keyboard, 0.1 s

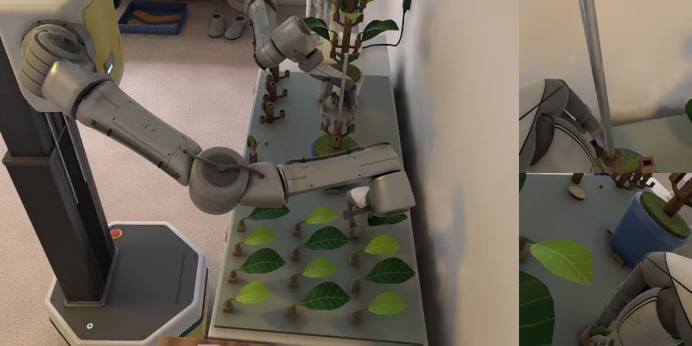R 213 956 825, 0 100 -4, -19 4 98, 1, tips 17 38 134, 17 62 135, 7 47 79, -11 43 70. L 183 803 1037, 2 89 -45, -100 -1 -6, 22, tips 14 -24 134, 16 -77 136, 7 -48 73, -11 -43 66. Base. Camera 998, -1 68 73, 100 1 0

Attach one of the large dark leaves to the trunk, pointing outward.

R> x1 L> a3 r9 w9 e2 z2 ring 0 0 1
